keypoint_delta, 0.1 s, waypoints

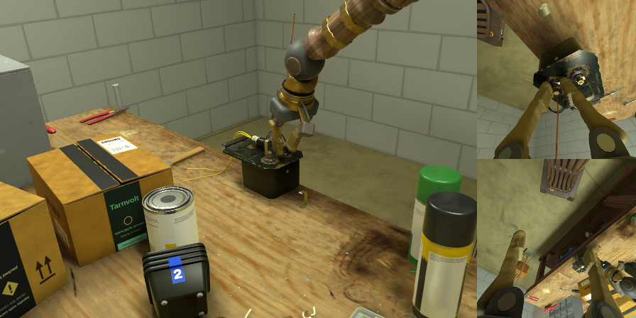R 367 89 1034, 0 100 0, -37 0 -93, 100. L 77 367 847, -15 93 32, -91 0 -42, 15. Camera 468, -3 42 91, 100 6 0

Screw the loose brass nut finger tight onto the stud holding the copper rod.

R501500501499501500499500500 L524500523475501442448501482
